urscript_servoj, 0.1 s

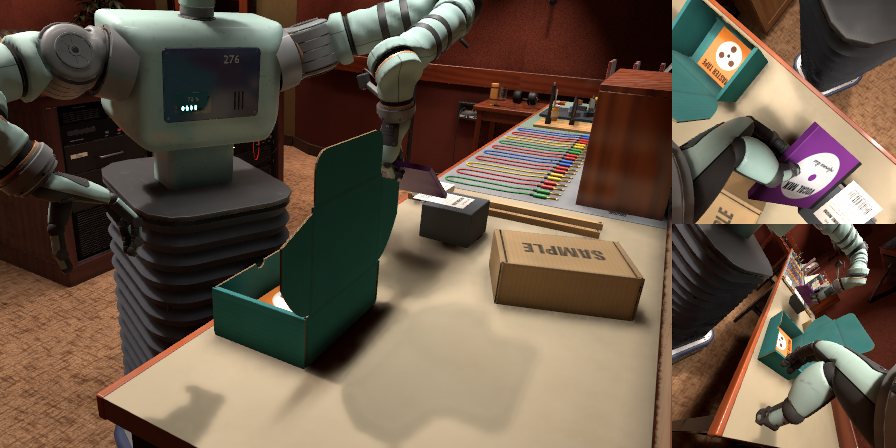R joints 34 81 -24 107 143 -83 -49, 425 -296 983, 16 8 -98, -9 99 6, 62, tips 12 3 104, 18 77 105, 4 76 105. L joints 106 74 -100 129 130 -99 37, 331 260 1000, -32 70 -64, -27 58 77, 5, tips 13 -29 104, 17 -46 105, 4 -47 105. Torso joints 254. Base. Camera 1092 -427 1278, -75 55 -36, 57 82 4
servoj([0.5927, 1.4099, -0.4187, 1.8622, 2.4901, -1.4476, -0.8608]) # right
rq_move(60) # right
set_thumb([0.012, 0.003, 0.104]) # right
set_index([0.018, 0.077, 0.105]) # right
set_middle([0.004, 0.076, 0.105]) # right
servoj([1.8575, 1.2962, -1.7440, 2.2503, 2.2727, -1.7321, 0.6476]) # left
rq_move(238) # left
set_thumb([0.013, -0.029, 0.104]) # left
set_index([0.017, -0.046, 0.105]) # left
set_middle([0.004, -0.047, 0.105]) # left
set_torso([0.254])
set_base([0.000, 0.000, 0.0000])

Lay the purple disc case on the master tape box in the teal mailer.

servoj([0.5908, 1.4102, -0.4173, 1.8621, 2.4914, -1.4468, -0.8627]) # right
servoj([1.9019, 1.0721, -1.7181, 2.1725, 2.3192, -1.6944, 0.7729]) # left
rq_move(255) # left
set_thumb([0.015, -0.047, 0.097]) # left
set_index([0.017, -0.034, 0.100]) # left
set_middle([0.004, -0.042, 0.102]) # left
set_base([0.000, 0.000, -0.0003])
